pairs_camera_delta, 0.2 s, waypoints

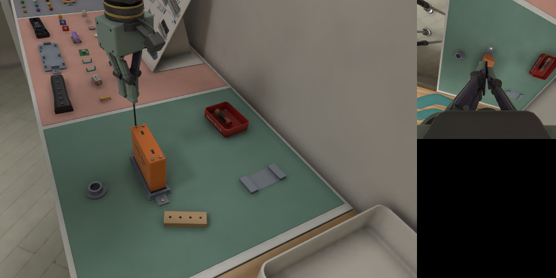R -153 -96 625, -10 74 66, 64 -46 61, 2. Base. Camera 551, 9 -74 -66

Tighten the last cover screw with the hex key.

position x=+7 y=+0 z=+2 rotation rx=-4.6 ry=+40.4 rz=+36.0 grip=-2 | base forward=+0 left=+0 turn_left=+0.0
